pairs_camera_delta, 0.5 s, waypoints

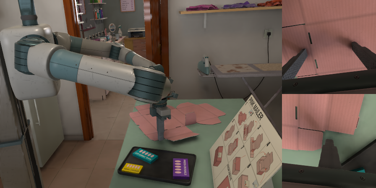R 94 206 1164, 5 94 33, 35 29 -89, 0. L 99 118 1445, 6 94 33, 36 29 -89, 128. Base. Camera 610, -6 -94 -33

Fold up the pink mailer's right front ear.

R: position x=-3 y=+4 z=+15 rotation rx=+0.2 ry=+0.3 rz=+0.3 grip=+1 | L: position x=-1 y=+7 z=+2 rotation rx=+0.0 ry=+0.0 rz=+0.2 | base forward=+0 left=+0 turn_left=+0.0
